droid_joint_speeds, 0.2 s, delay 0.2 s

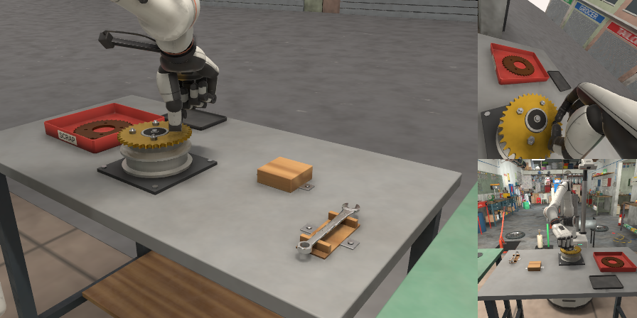R joints 17 9 112 34 53 -100, 602 -22 88, 2 4 -100, 78 63 4, 0, tips 24 50 155, 26 78 157, 9 64 90, -14 61 80, -31 60 73. Torso joints 409. Base. Camera 18 -751 409, 66 64 -39, 69 -73 -1

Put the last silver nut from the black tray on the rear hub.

[-0.21, -0.21, 0.24, -0.43, -0.71, 1.56, 1.00, 0.000, 0.000, 0.000, 0.000, 0.000, 0.000, 0.000, 0.000, 0.000, 0.000, 0.000, 0.000, 0.000, 0.000, 0.000, 0.000, 0.000, 0.000, 0.00]
